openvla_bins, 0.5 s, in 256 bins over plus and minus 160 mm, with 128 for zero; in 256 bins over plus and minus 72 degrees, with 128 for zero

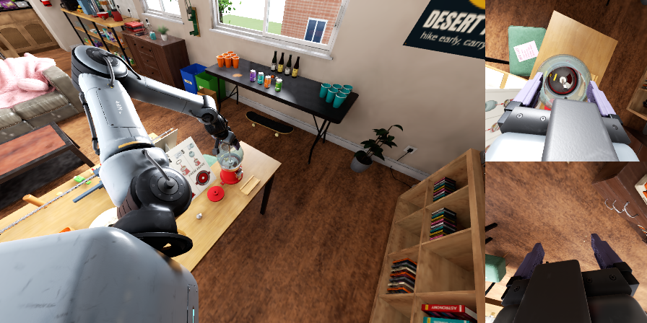R 476 648 421, 0 64 77, 18 76 -63, 94. L -67 -88 853, 20 27 94, 89 35 -29, 87. Base. Head 80 50. Camera 867, 0 -64 -77

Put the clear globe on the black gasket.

128 128 128 128 128 128 255 128 130 131 128 128 128 255 128 128 128 128 128
